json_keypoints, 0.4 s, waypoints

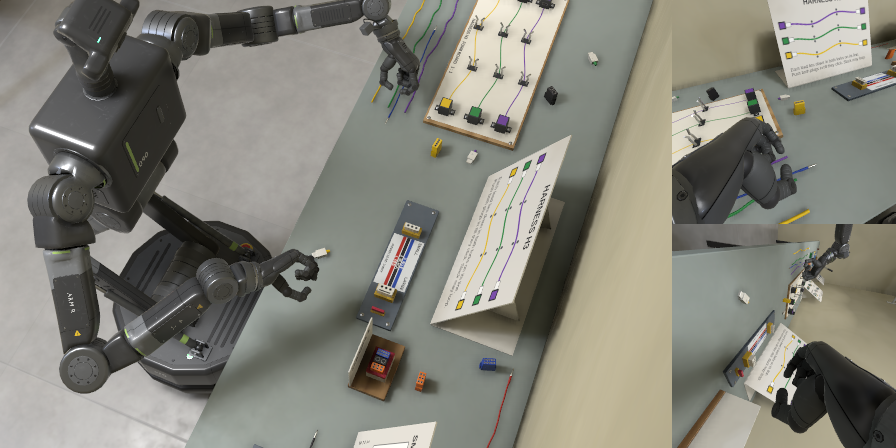R 496 -115 152, 87 0 -50, -1 100 0, 8, tips 17 31 106, 18 63 108, 6 43 74, -10 40 66, -22 39 60. L 451 489 60, -3 -50 -87, -100 5 0, 8, tips 17 -30 106, 18 -63 108, 6 -44 74, -10 -40 66, -21 -39 60. Base. Camera 862 -722 1724, -21 43 -88, 92 39 -4
{"right": {"points": [392.6, -115.3, 211.6, 496.5, -128.7, 151.6, 496.3, -101.1, 151.5], "thumb": [17.3, 30.6, 106.2], "index": [17.7, 63.2, 107.5], "middle": [6.1, 43.3, 74.2], "ring": [-9.9, 40.1, 66.2], "little": [-21.6, 38.6, 60.0]}, "left": {"points": [454.0, 549.6, 164.1, 436.8, 490.1, 60.3, 464.8, 488.7, 60.3], "thumb": [17.3, -30.4, 106.4], "index": [17.9, -63.2, 107.7], "middle": [6.0, -43.6, 74.0], "ring": [-9.7, -40.1, 66.3], "little": [-21.2, -39.2, 59.8]}, "base": [0.0, 0.0, 0.000]}

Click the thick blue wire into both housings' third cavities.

{"right": {"points": [392.7, -115.3, 211.6, 496.7, -128.9, 151.7, 496.5, -100.9, 151.5], "thumb": [17.3, 30.4, 106.3], "index": [17.0, 63.4, 107.3], "middle": [6.0, 43.4, 75.0], "ring": [-10.2, 40.0, 65.6], "little": [-21.3, 38.6, 60.1]}, "left": {"points": [453.8, 544.1, 136.5, 436.8, 484.6, 32.7, 464.8, 483.2, 32.7], "thumb": [17.7, -30.0, 106.0], "index": [17.8, -63.4, 107.8], "middle": [5.9, -43.9, 73.6], "ring": [-9.8, -40.1, 66.3], "little": [-20.6, -38.7, 59.9]}}
